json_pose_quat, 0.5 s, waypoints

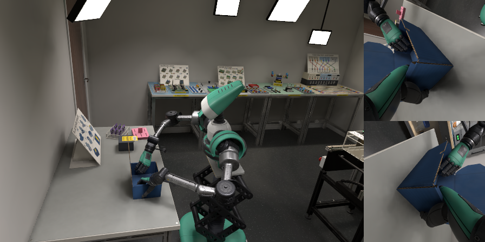R 535 22 871, 50 -6 -87, -2 100 -8, 4, tips 12 38 122, 18 56 124, 4 58 123, -12 58 121, -28 57 109. L 518 254 873, 47 16 -87, -16 98 9, 22, tips 14 -41 123, 21 -78 125, 4 -78 124, -12 -77 121, -27 -81 110. Base. Camera 529 1429 1845, -15 -91 -40, -99 14 7
{"right": {"position": [0.535, 0.022, 0.871], "rotation": [0.257, -0.018, 0.966, -0.034], "gripper": 0.004, "thumb": [0.012, 0.038, 0.122], "index": [0.018, 0.056, 0.124], "middle": [0.004, 0.058, 0.123], "ring": [-0.012, 0.058, 0.121], "little": [-0.028, 0.057, 0.109]}, "left": {"position": [0.518, 0.254, 0.873], "rotation": [0.249, -0.068, 0.964, 0.067], "gripper": 0.022, "thumb": [0.014, -0.041, 0.123], "index": [0.021, -0.078, 0.125], "middle": [0.004, -0.078, 0.124], "ring": [-0.012, -0.077, 0.121], "little": [-0.027, -0.081, 0.110]}, "base": [0.000, 0.000, 0.000]}

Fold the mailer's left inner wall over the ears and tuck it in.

{"right": {"position": [0.538, 0.019, 0.858], "rotation": [0.261, -0.021, 0.965, -0.028], "gripper": 0.000, "thumb": [0.020, 0.070, 0.105], "index": [0.019, 0.040, 0.116], "middle": [0.004, 0.050, 0.120], "ring": [-0.012, 0.057, 0.120], "little": [-0.028, 0.056, 0.109]}, "left": {"position": [0.520, 0.254, 0.875], "rotation": [0.250, -0.056, 0.965, 0.047], "gripper": 0.026, "thumb": [0.015, -0.037, 0.123], "middle": [0.004, -0.079, 0.125], "ring": [-0.012, -0.078, 0.122], "little": [-0.027, -0.083, 0.110]}}
